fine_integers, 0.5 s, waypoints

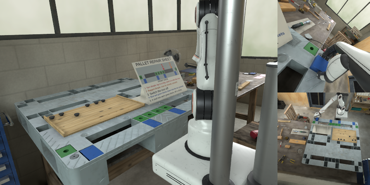R 377 -567 1008, -1 -1 -100, 2 -100 1, 54, tips 22 26 176, 34 102 178, 9 101 178, -14 61 79, -31 59 72. Base. Camera -250 589 1396, 73 -62 -28, -66 -75 -6
37740,-56741,100761,31309,290,-158,5450,2172,2580,17646,3366,10170,17813,860,10150,17803,-1419,6101,7932,-3129,5922,7190,0,0,0

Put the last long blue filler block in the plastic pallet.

37608,-56756,99998,31217,287,-196,6142,2157,2180,17629,3385,10478,17801,871,10545,17828,-1479,6066,7957,-3069,5921,7187,-3,25,0
